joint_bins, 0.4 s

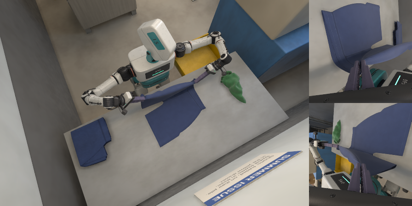R joints 116 72 -70 104 146 -93 55, 330 -205 1079, 0 74 -67, 0 -67 -74, 4. L joints 95 87 -70 114 142 -86 36, 332 241 953, 0 -74 -67, 0 -67 74, 6. Torso joints 174. Base. Camera 743 -287 2154, -31 12 -94, 44 90 -2

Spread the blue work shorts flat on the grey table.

122 128 124 126 124 132 135 2 125 126 126 125 126 131 140 15 128 128 128 128
